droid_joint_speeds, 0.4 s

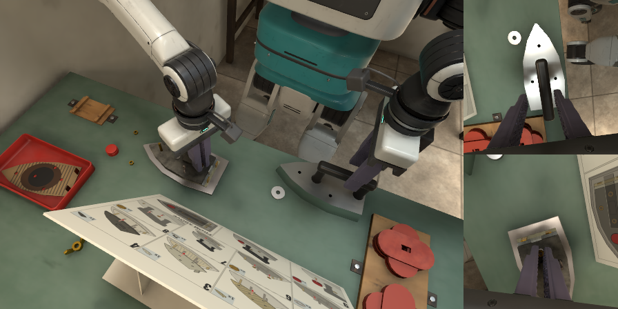R joints 100 25 -110 101 -84 73 3, 432 -81 39, 0 0 -100, 95 -31 0, 9. L joints 103 59 -96 133 -81 89 -8, 325 210 120, 0 -1 -100, -99 -13 0, 46. Torso joints 316. Base. Camera 666 118 580, -46 -24 -86, -52 85 4

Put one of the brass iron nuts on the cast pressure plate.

[0.00, 0.00, 0.00, 0.00, 0.00, 0.00, -0.04, 0.81, 0.00, 0.00, 0.00, 0.00, 0.00, 0.00, 0.00, 0.64, 0.000, 0.000, 0.000, 0.000]
